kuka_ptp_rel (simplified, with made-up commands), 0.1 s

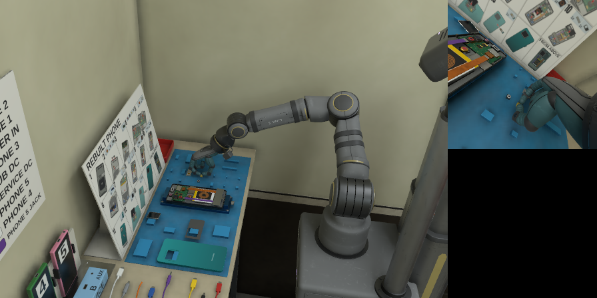R joints 90 58 79 107 115 -35 -162, 501 -177 5, 0 12 -99, 100 -7 -1, 0, tips 15 31 90, 16 46 92, 5 38 54. Torso joints 417. Base. Camera 265 979 928, 12 -81 -57, -99 -16 3

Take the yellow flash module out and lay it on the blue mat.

PTP_REL {A1 -0.03, A2 0.04, A3 -0.15, A4 0.07, A5 -0.12, A6 0.15, A7 0.06}
